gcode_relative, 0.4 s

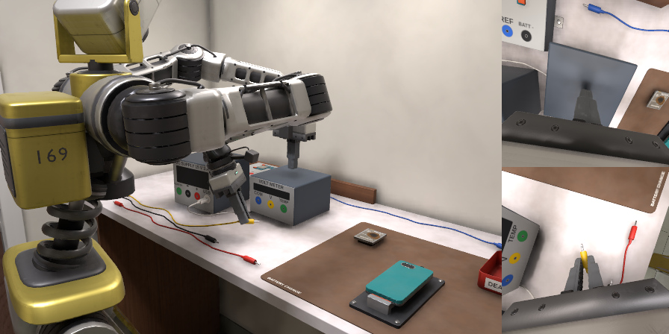R 345 12 56, 25 -31 -92, -75 -66 3, 10. L 556 88 138, -1 1 -100, 20 -98 -1, 0. Base. Camera -177 -770 435, 55 79 -26, 82 -57 0

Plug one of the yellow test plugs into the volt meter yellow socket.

T1 G91 G1 X31.3 Y23.6 Z7.8 A1.6 B-2.5 C30.5 S0.0
T2 G91 G1 X-0.6 Y0.7 Z-20.5 A-0.4 B-0.4 C0.0 S0.3
